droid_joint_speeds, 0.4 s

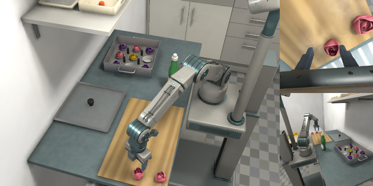R joints -68 47 -7 66 5 67 2, 337 577 1057, 1 0 -100, -86 51 -1, 59. Torso joints 597. Base. Camera 157 1192 2118, 19 -68 -70, -96 -26 0

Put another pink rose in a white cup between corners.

[-0.04, 0.10, 0.01, -0.19, 0.00, 0.08, 0.07, 0.46, 0.000, 0.000, 0.000, 0.000]
